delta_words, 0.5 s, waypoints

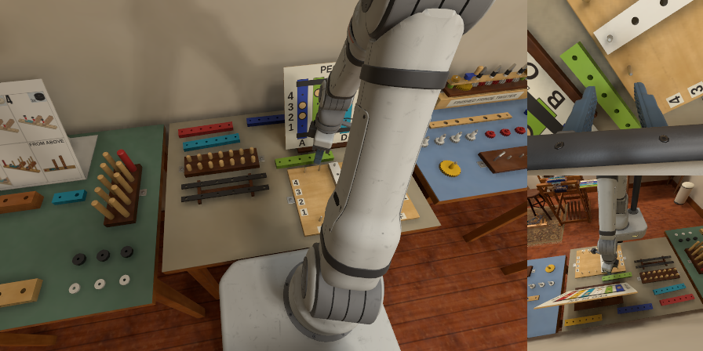R 171 618 491, 1 100 0, -31 1 -95, 42. Base. Camera 675, 0 83 55, 100 0 0

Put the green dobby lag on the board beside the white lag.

R left 36 up 2 away 19 ccw 28
